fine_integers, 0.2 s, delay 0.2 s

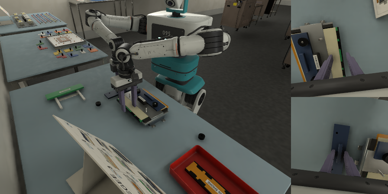R 380 -129 871, 0 0 -100, 22 98 0, 32. L 496 48 905, 0 0 -100, 97 -22 0, 47. Base. Camera 915 506 1404, -62 -52 -59, -65 76 0
37980,-12888,87131,-3478,-31181,33,3249,49642,4840,90494,24551,19559,13,4714,0,0,0

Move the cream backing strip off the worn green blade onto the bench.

37999,-12882,87157,-3488,-31181,41,3249,50508,4696,90296,24554,19563,24,4728,4,-2,-2
